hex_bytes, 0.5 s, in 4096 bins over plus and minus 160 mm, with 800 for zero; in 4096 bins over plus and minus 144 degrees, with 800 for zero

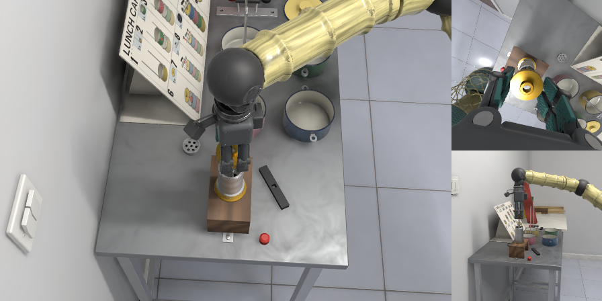R 20 911 488, 0 100 0, -14 0 99, 57. Base. Camera 1157, 1 88 47, 100 -1 0

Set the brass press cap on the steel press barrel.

7FE806A65800800800958800800800
